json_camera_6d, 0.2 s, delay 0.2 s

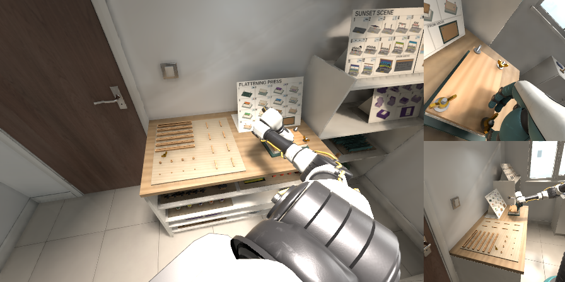R 354 18 857, -1 69 72, 99 -9 10, 33, tips 9 23 124, 24 71 126, 6 72 125, -10 40 66, -21 39 60. Base. Head -40 46. Camera 707, 0 -69 -72
{"arm": {"position": [0.354, 0.018, 0.857], "rotation": [-0.137, -0.717, 0.683, 0.991, -0.095, 0.099], "gripper": 0.033, "thumb": [0.009, 0.023, 0.124], "index": [0.024, 0.071, 0.126], "middle": [0.006, 0.072, 0.125], "ring": [-0.010, 0.040, 0.066], "little": [-0.021, 0.039, 0.060]}, "base": [0.000, 0.000, 0.000], "head": [-0.698, 0.804]}

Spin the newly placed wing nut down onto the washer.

{"arm": {"position": [0.377, 0.004, 0.872], "rotation": [-0.138, -0.719, 0.681, 0.990, -0.096, 0.099], "gripper": 0.027, "thumb": [0.015, 0.019, 0.125], "index": [0.024, 0.071, 0.126], "middle": [0.006, 0.072, 0.125], "ring": [-0.010, 0.041, 0.065], "little": [-0.021, 0.039, 0.060]}, "base": [0.000, 0.000, 0.001], "head": [-0.698, 0.804]}
